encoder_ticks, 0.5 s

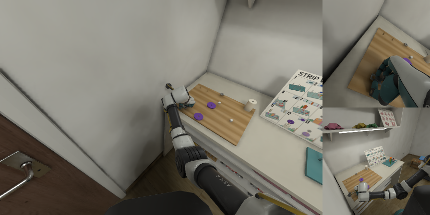R joints 42 -7 61 -34 -75 62, 646 -241 4, 10 7 -99, 57 -82 0, 5, tips 18 32 107, 18 60 108, 6 43 67, -10 40 60, -21 40 54. Torso joints 317. Base. Head -8 43. Camera 102 -14 598, 68 -10 -72, -14 -99 1
2521,1971,2745,1661,1195,2753,5,18,32,107,18,60,108,6,43,67,-10,40,60,-21,40,54,317,0,0,2048,1956,2538

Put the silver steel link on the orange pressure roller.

2502,2025,2865,1750,1141,2636,0,18,36,104,19,53,105,6,43,64,-10,41,57,-21,41,52,317,0,0,2048,1956,2538
